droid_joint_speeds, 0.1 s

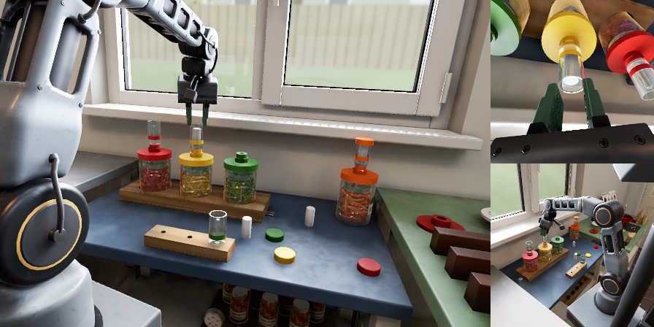R joints -6 14 90 9 62 -32, 546 75 237, 23 16 -96, -57 82 0, 28. Torso joints 404. Base. Camera -116 -356 338, 88 38 -27, 41 -91 5

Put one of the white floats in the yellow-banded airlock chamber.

[0.00, 0.00, 0.00, 0.00, 0.00, 0.00, 0.63, 0.000, 0.000, 0.000, 0.00]
